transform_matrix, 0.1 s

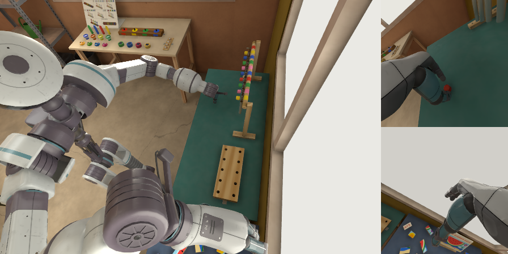R 709 -264 745, 0 0 -100, 100 0 0, 119, tips 21 -14 152, 30 130 154, 6 130 155. L 487 688 44, 0 0 -100, 18 -98 0, 20, tips 21 -30 153, 22 -86 155, 9 -54 92. Base. Camera 717 -313 1253, -24 50 -83, 96 26 -13
right matrix: -0.001 1.000 0.004 0.709 1.000 0.001 0.000 -0.264 0.000 0.004 -1.000 0.745; gripper: 0.119; thumb: 0.021 -0.014 0.152; index: 0.030 0.130 0.154; middle: 0.006 0.130 0.155
left matrix: 0.983 0.184 0.000 0.487 0.184 -0.983 0.001 0.688 0.000 -0.001 -1.000 0.044; gripper: 0.020; thumb: 0.021 -0.030 0.153; index: 0.022 -0.086 0.155; middle: 0.009 -0.054 0.092
base: 0.000 0.000 0.000

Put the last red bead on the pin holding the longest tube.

right matrix: -0.001 1.000 0.003 0.710 1.000 0.001 0.000 -0.264 0.000 0.003 -1.000 0.745
left matrix: 0.983 0.183 0.000 0.483 0.183 -0.983 0.001 0.689 0.000 -0.001 -1.000 0.032; gripper: 0.014; thumb: 0.021 -0.035 0.153; index: 0.023 -0.081 0.155
